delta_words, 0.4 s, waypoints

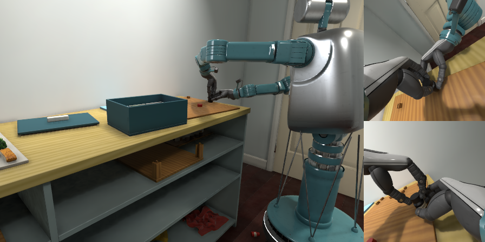R 184 238 1378, -88 37 -29, -31 0 95, 24, tips 15 27 124, 24 67 125, 7 66 125. L 177 207 1375, 0 100 0, -51 0 -86, 19, tips 15 -30 124, 24 -64 125, 7 -64 125. Base. Camera 1068, 1 27 96, 100 -2 0

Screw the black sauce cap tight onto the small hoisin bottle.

R right 0 tipaway 0 close 15t501512497i499492498m500495499 L right 1 cw 22 close 15t501483495i499509497m499508497 B500500500
